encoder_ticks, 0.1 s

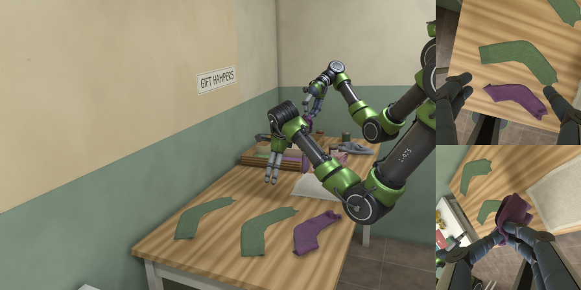R joints 40 36 97 82 -115 128, 560 -414 1152, 20 41 -89, -39 -80 -46, 0, tips 0 -14 142, 12 0 144, -12 -1 146. L joints -22 23 108 27 -97 130, 575 -14 1042, 21 4 -98, 20 -98 0, 109, tips 0 63 146, 12 -63 147, -12 -63 147. Torso joints 653. Base. Camera 163 1040 1500, 49 -82 -29, -87 -49 -8
2504,2459,3150,2977,737,3507,0,0,-14,142,12,0,144,-12,-1,146,1799,2310,3279,2352,944,3532,109,0,63,146,12,-63,147,-12,-63,147,653,0,0,2048

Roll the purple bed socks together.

2504,2459,3150,2978,737,3507,0,0,3,134,12,-14,137,-12,-18,136,1796,2309,3277,2353,944,3532,99,0,56,146,12,-55,147,-12,-56,147,653,0,0,2048
